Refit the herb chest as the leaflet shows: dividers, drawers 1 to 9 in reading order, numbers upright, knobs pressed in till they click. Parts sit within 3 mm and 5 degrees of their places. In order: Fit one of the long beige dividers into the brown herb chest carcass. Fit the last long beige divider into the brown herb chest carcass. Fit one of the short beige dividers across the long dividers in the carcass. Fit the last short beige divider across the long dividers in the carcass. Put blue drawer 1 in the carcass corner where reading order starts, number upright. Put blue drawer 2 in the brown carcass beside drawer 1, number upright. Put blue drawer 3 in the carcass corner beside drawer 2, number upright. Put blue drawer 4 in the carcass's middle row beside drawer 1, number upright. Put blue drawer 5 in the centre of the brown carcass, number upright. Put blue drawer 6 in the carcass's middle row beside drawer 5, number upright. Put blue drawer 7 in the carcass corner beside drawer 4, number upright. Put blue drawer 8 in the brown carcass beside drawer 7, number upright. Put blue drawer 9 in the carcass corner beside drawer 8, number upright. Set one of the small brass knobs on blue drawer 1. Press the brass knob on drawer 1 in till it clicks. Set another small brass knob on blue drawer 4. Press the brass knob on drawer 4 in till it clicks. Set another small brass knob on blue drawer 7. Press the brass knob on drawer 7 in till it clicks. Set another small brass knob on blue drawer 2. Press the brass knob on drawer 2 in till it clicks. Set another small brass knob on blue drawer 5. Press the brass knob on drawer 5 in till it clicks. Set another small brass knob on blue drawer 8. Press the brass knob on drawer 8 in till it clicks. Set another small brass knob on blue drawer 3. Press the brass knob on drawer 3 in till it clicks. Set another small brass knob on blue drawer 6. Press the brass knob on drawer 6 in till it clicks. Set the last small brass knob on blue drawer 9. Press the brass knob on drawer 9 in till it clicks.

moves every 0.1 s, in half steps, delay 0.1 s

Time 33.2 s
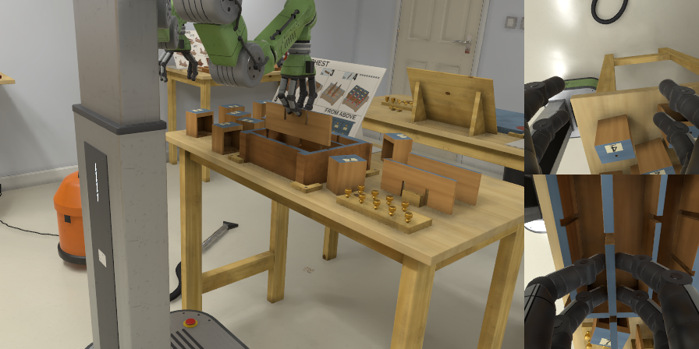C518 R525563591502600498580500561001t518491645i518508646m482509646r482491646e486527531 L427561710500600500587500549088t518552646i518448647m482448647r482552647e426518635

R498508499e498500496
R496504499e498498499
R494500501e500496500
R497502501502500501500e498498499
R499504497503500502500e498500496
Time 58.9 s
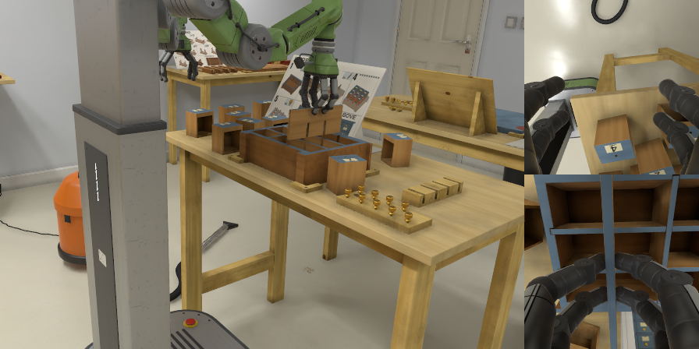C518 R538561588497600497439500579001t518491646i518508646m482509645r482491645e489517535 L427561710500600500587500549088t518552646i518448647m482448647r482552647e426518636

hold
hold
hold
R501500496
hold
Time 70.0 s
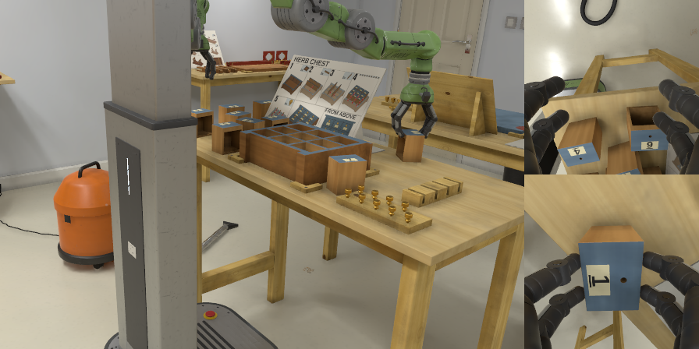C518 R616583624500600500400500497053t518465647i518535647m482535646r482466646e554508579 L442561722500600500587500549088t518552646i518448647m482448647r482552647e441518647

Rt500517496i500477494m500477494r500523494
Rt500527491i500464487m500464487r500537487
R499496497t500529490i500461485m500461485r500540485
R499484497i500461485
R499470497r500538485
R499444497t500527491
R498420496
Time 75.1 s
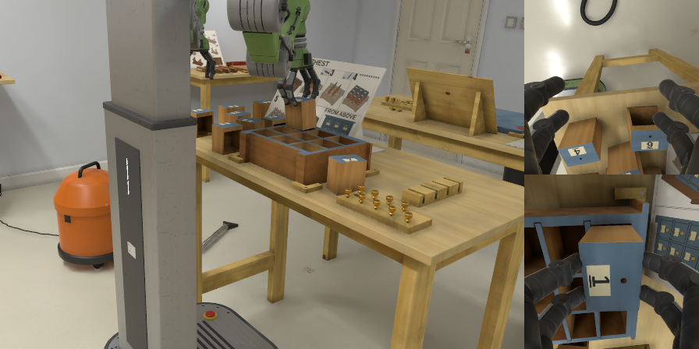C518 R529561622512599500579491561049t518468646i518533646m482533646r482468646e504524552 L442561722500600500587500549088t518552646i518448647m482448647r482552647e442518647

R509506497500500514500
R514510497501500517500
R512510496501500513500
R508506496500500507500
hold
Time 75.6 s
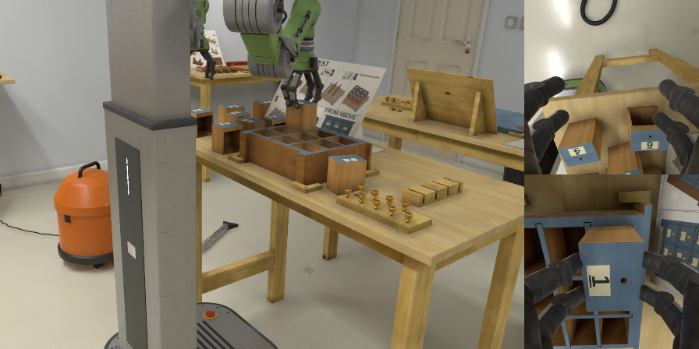C518 R531563622501600500579499561049t518468646i518533646m482533646r482468646e505525553 L442561722500600500587500549088t518552646i518448647m482448647r482552647e442518647

hold
R499508497
R499520497
R499538497
R499550497
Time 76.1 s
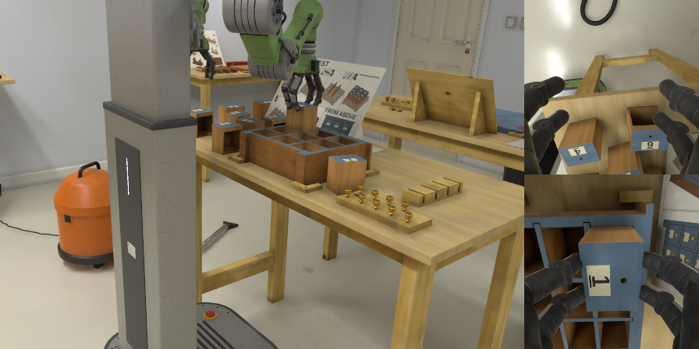C518 R531565622500600500579500561049t518468646i518533646m482533646r482468646e505526553 L442561722500600500587500549088t518552646i518448647m482448647r482552647e442518647

R499548497
R499540497
R499528497
R499520497
hold
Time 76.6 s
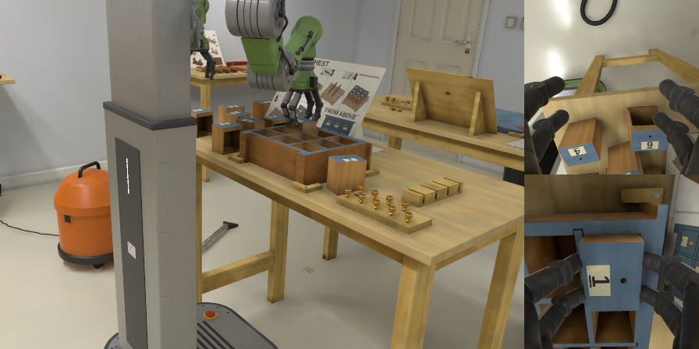C518 R531577622500600499579500561049t518468646i518533646m482533646r482468646e505532552 L442561722500600500587500549088t518552646i518448647m482448647r482552647e442518647

R499502497
hold
hold
Rt500520494i500469490m500470490r500530490 L498498499500494500500
Rt500507499i500489498m500489498r500511498 L496496499500488500500
Rt500499500i500501500m500501500r500499500 L494496498500484500500
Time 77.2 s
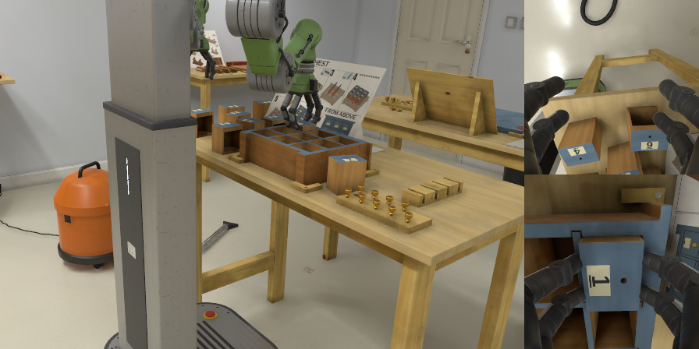C518 R531579622500600500579500561049t518468646i518533646m482533646r482468646e505533552 L442561722500600500586500550088t518552646i518448647m482448647r482552647e442518647

Rt500499500i500501500m500501500r500499500 L496496499500484500500
Rt500499500i500502500m500501500r500499500 L497498498
Rt500498500i500502500m500502500r500499500
Rt500495500i500504500m500504500r500495500
R499496497t500495500i500505500m500505500r500494500
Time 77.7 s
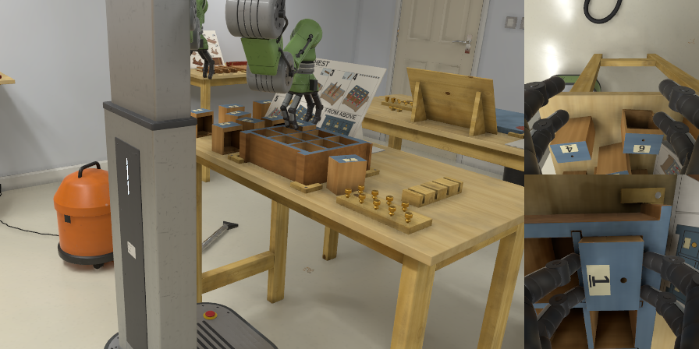C518 R531579622500600500579500561055t518465646i518536646m482536646r482465646e505533552 L441560722500600499581500559088t518552646i518448647m482448647r482552647e441519648

R499486497t500497500i500503500m500503500r500496500
R497474501t500498500i500502500m500502500r500497500
R483464518500498500500t500493500i500507500m500507500r500493500
R469464539500494500500t500488500i500512500m500512500r500488500
R452476562500490500500
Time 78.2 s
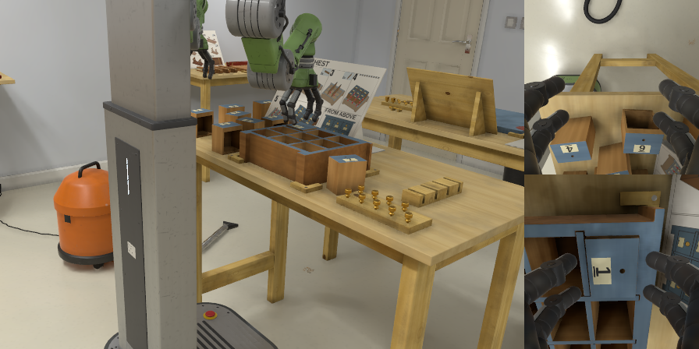C518 R530574624501600500579500562066t518459646i518541646m482541646r482459646e505531553 L441560722500600499581500559088t518552646i518448647m482448647r482552647e441519648

R440492580500488500500
R434500588502486501500m500502500e497486573
R433500590502486501500
R433498587502486501500
R433498587503486502500
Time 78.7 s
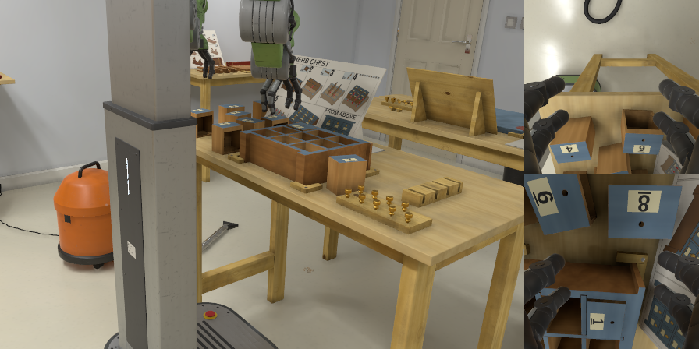C518 R515571645501600499572500570086t518449646i518551646m482551646r482449646e505527571 L441560722500600500581500559088t518552646i518448647m482448647r482552647e441518648

R433498587503486502500
R435500587503486502500
R439500582503488502500
R445498572504490501500
R460498553504492501500
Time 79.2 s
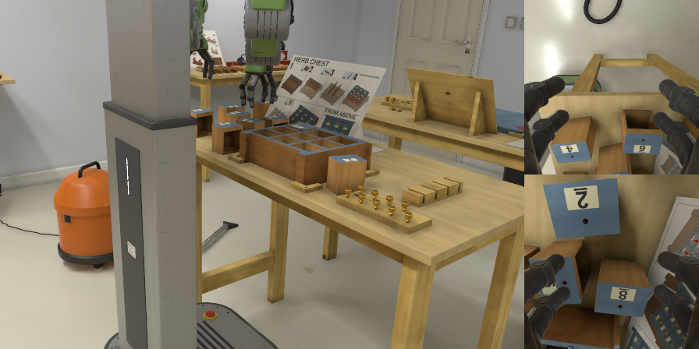C518 R497572668500600499562501578086t518449646i518551646m482551646r482449646e500521593 L441560722500600500581500559088t518552646i518448647m482448647r482552647e441518648

R475498531503494502500
R489500512
hold
hold
hold
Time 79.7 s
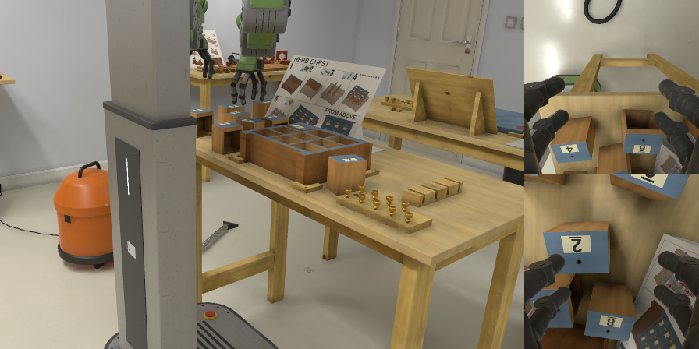C518 R491572677500600500559501581086t518449646i518551646m482551646r482449646e497518600 L441560722500600500581500559088t518552646i518448647m482448647r482552647e441518647

R499498497
hold
L501496498
L502496497
hold
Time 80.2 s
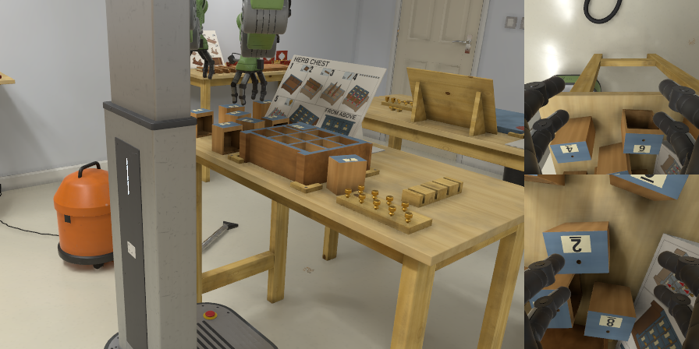C518 R491572677499600500559500581086t518449646i518551646m482551646r482449646e497518600 L441560722500600499581500559088t518552646i518448647m482448647r482552647e441518648

hold
hold
B496500500
B485499500
B473499500
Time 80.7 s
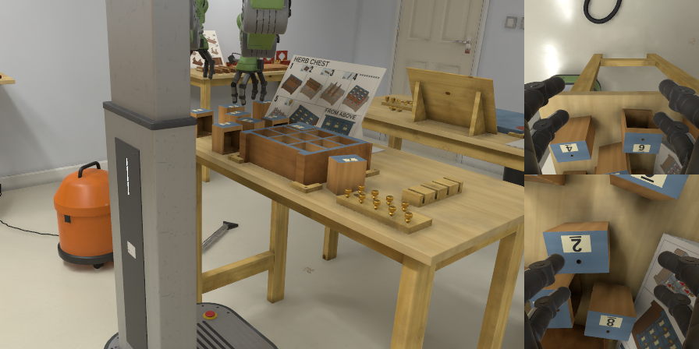C518 R491572677499600500559500581086t518449646i518551646m482551646r482449646e497518600 L441560722500600499581500559088t518552646i518448647m482448647r482552647e441518647

R492494490501500498500 B470499500
B478499500
hold
hold
hold
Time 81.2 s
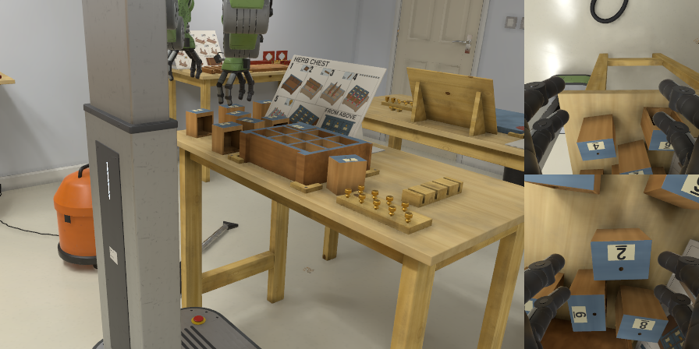C518 R480571668501600501559499581086t518449646i518551646m482551646r482449646e488518592 L430559712501600500581499559088t518552646i518448647m482448647r482552647e432518640

hold
hold
hold
hold
hold
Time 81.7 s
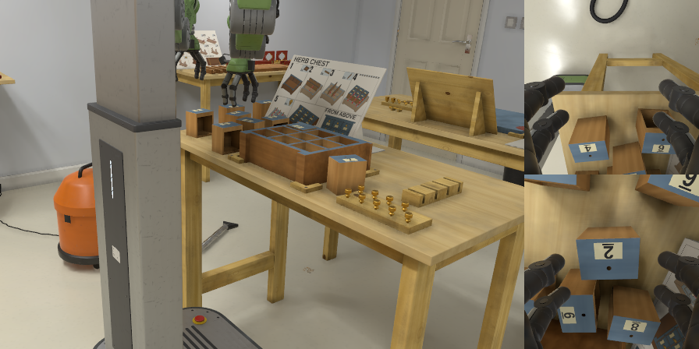C518 R484572671499600500559501581086t518449646i518551646m482551646r482449646e489518593 L434561716500600499581501558088t518552646i518448647m482448647r482552647e433518640

hold
hold
R503514502
R500522500 L499498497
R498524499
